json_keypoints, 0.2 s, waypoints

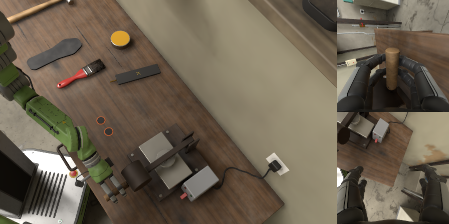R 624 -240 304, 46 33 -82, 87 -34 35, 126, tips 18 -74 147, 18 74 147, -18 74 147, -18 -74 147. L 458 -57 90, 64 -52 -57, -39 41 -82, 3, tips 18 6 147, 18 -13 146, -18 -13 146, -18 9 147. Camera 547 -253 1248, 3 43 -90, 98 15 10
{"right": {"points": [569.1, -279.3, 403.3, 560.6, -214.9, 278.7, 688.0, -264.7, 329.9], "thumb": [18.4, -73.8, 146.7], "index": [18.4, 73.6, 146.7], "middle": [-18.4, 73.6, 146.7], "ring": [-18.4, -73.6, 146.7]}, "left": {"points": [381.3, 6.2, 158.1, 453.4, -51.9, 80.9, 462.3, -61.4, 99.7], "thumb": [18.4, 5.9, 147.0], "index": [18.4, -12.9, 146.1], "middle": [-18.4, -12.8, 146.1], "ring": [-18.4, 9.3, 146.5]}}

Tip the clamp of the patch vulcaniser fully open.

{"right": {"points": [569.1, -278.7, 403.3, 560.8, -214.3, 278.7, 688.2, -264.1, 330.1]}, "left": {"points": [381.0, 5.3, 178.7, 453.8, -52.5, 102.0, 461.8, -60.8, 118.6], "thumb": [18.4, 7.4, 146.8], "index": [18.4, -8.9, 146.6], "middle": [-18.4, -8.8, 146.6], "ring": [-18.4, 4.3, 146.5]}}
